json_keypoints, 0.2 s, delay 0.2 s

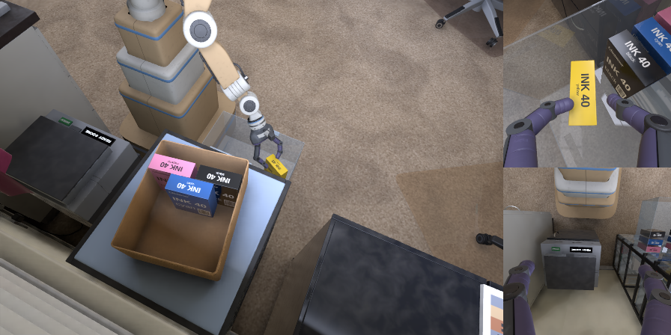R 280 9 617, 0 0 -100, 0 100 0, 126, tips 0 -74 146, 0 74 147. L 220 604 121, 26 56 -79, 88 -46 -4, 40, tips 0 33 146, 0 -24 140. Camera 736 716 1028, -44 -16 -88, -42 91 4
{"right": {"points": [280.4, 8.9, 737.4, 280.2, -63.9, 617.3, 280.2, 82.2, 617.6], "thumb": [0.0, -74.4, 146.1], "index": [0.0, 73.7, 146.7]}, "left": {"points": [188.8, 536.3, 215.0, 246.4, 589.7, 119.5, 193.4, 617.5, 121.9], "thumb": [0.0, 32.8, 145.9], "index": [0.0, -23.7, 140.4]}}

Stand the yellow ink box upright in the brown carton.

{"right": {"points": [280.9, 11.2, 737.5, 280.7, -61.7, 617.5, 280.6, 84.4, 617.6]}, "left": {"points": [187.5, 531.9, 201.1, 232.9, 588.0, 104.2, 207.5, 601.3, 104.2], "thumb": [0.0, 17.2, 143.4], "index": [0.0, -12.9, 142.7]}}
